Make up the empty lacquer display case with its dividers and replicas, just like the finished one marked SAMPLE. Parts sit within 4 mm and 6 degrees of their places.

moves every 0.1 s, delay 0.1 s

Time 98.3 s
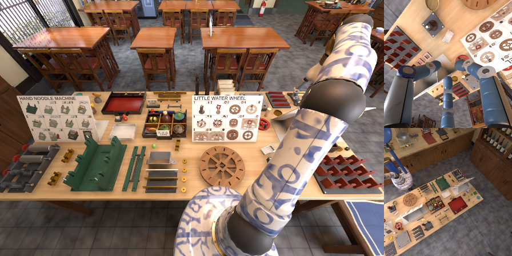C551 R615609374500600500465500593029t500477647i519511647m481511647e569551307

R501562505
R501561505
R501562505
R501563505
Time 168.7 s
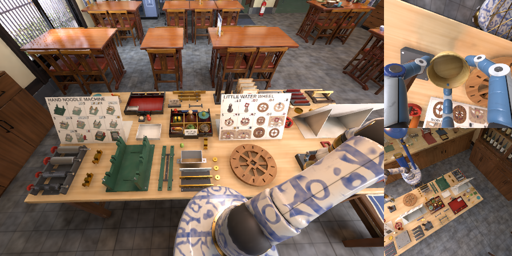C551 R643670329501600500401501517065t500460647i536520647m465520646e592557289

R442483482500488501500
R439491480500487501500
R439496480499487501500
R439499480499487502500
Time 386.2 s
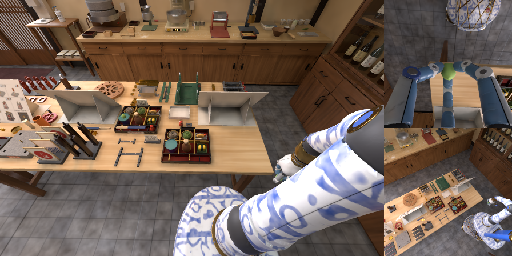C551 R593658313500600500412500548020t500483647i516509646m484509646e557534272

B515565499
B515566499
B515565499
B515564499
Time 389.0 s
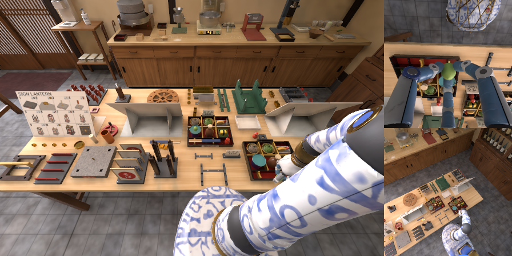C551 R593657313500600500412500548020t500483647i516509646m484509646e557534272

R500505507
R500511516
R501519526
R501526535500501500500t501511495i486491492
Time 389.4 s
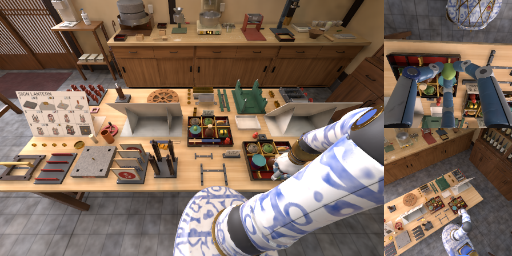C551 R593662319500600500412500548020t500483647i516509646m485509646e564537277

R501532544
R500535547501501499500
R500533545
R500529540501501499500
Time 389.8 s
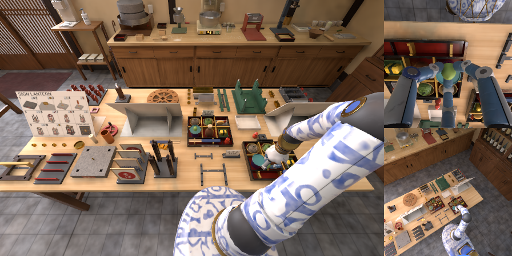C551 R593677339499600499413500549020t500483647i516509646m484509646e577548294

R500521530
R500513519
R500506509
hold
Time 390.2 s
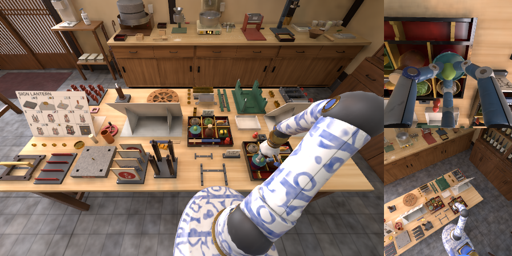C551 R593684348500600500413500550020t500483647i516509646m484509646e580555303

hold
hold
hold
R499504503500501500500
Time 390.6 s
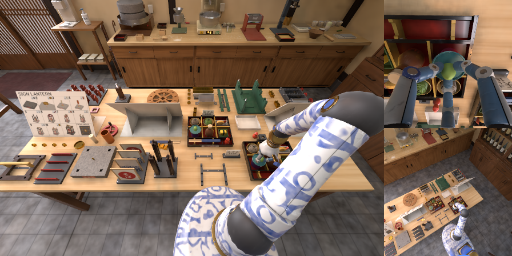C551 R593684348500600500413500550020t500483647i516509646m484509646e579555303

R499508506500502500500
R499509504
R500508501
hold
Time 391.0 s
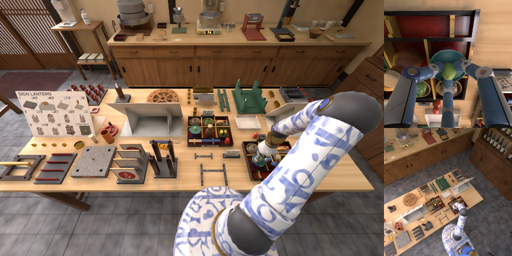C551 R593688350500600500414500551020t500483647i516509646m484509646e580557306

R500501500
hold
Rt501511495m511493494
Rt501508497i489493495m508494496
R500500500t500503499i496498499m503498499
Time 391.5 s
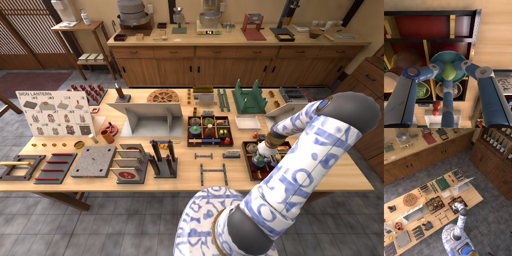C551 R593688350500600500414500551020t500483647i516509646m484509646e580557306

R500501500t500499500i501500500m500501500
Ri501500500m499501500
Rt500498500i502501500m499501500
Ri502501500m498501500
R500500500t500494500i505503500m495503500
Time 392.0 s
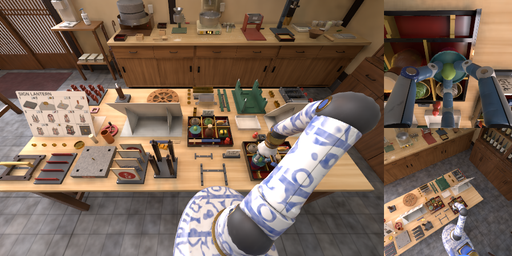C551 R593688350500600500414500551024t500480647i518510647m482510647e580557306

R500495500t500493500i506503500m494504500
R500488500t500494499
R500481499t500499500i501500500m499501500
R500477499
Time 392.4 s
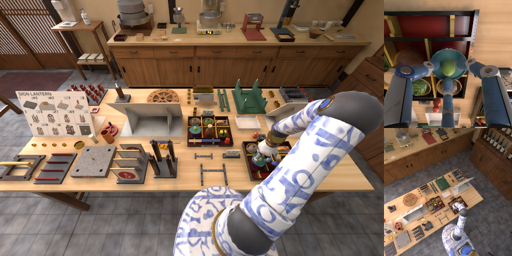C551 R593683350500600500414500551037t500474646i523513647m477513647e579554303

R500480500t500501500
R500486500i499500500
R500492500
hold
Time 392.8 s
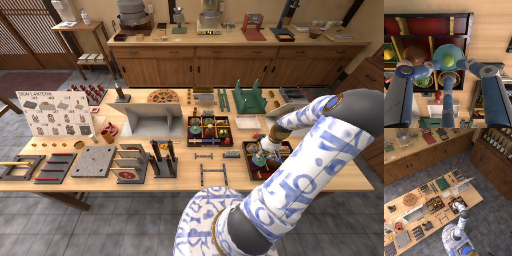C551 R593677350500600500414500551035t500475647i522513647m478513647e577551300

hold
hold
R502500509t500497500i502501500m498501500
R505500520500499500500
R508500533500497500500i502501500
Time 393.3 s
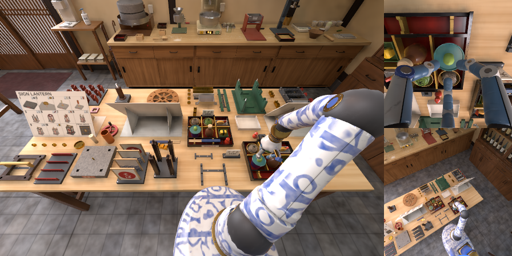C551 R594677353500600500414500551037t500473647i523513647m477513647e578553302

R511500545500496500500
R514501554500496500500
R515502558501495500500
R514504558501495499500
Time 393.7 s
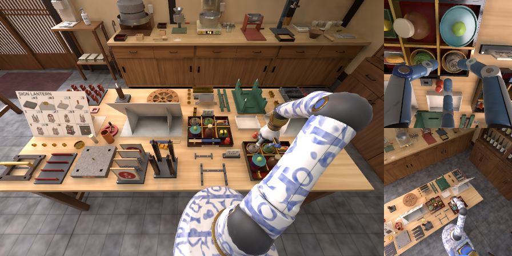C551 R599677373499600499411500545039t500472647i524514647m476514647e582565314

R513507556501495499500
R512513550501496499500
R510519542501497499500
R506521526
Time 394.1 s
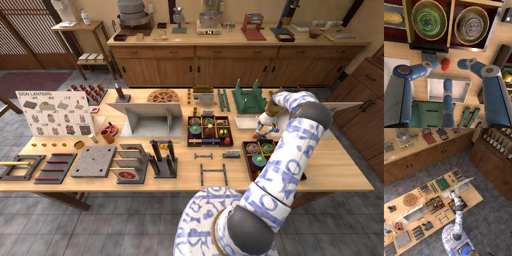C551 R604681396499600499408500539040t500472647i524514647m476514647e582587328

R502519510
R500511502
hold
hold
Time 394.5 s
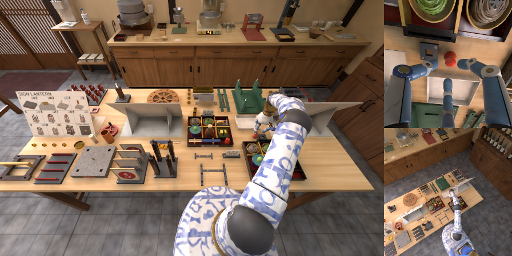C551 R605688401500600500408500538040t500472647i524514647m476514647e582592330

hold
R499507499
R497514498500499500500
R497517499
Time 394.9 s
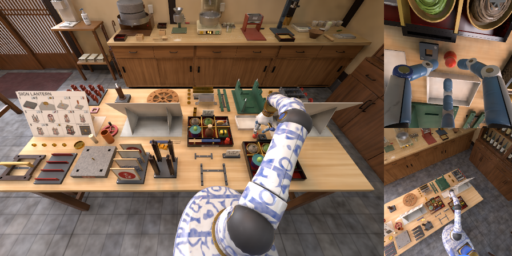C551 R605690401500600500408500538040t500472647i524514647m476514647e582593330

R499516499
R500510500
hold
hold
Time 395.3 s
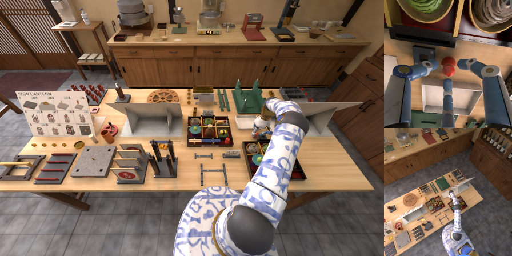C551 R604696400500600500407500538040t500472647i524514647m476514647e582596331

Rt500503500i498499500m502499500
Rt500508500i493496500m507496500
Rt500512500i490494500m510494500
Rt500512500i489494500m511494500
Rt500502499i498499499m502499499
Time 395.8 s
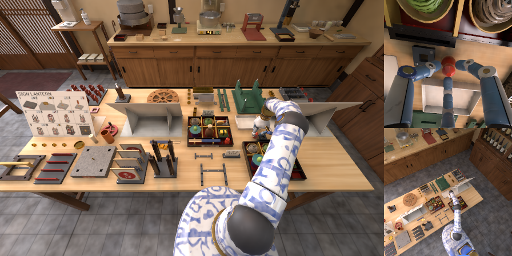C551 R604696400500600500407500538022t500482647i517510647m483510647e582596331

Rt500504498i494496497m506497497
Rt500508496i489493493m510494494
Rt500510495i487492492m512493493
Ri487492493m512493494
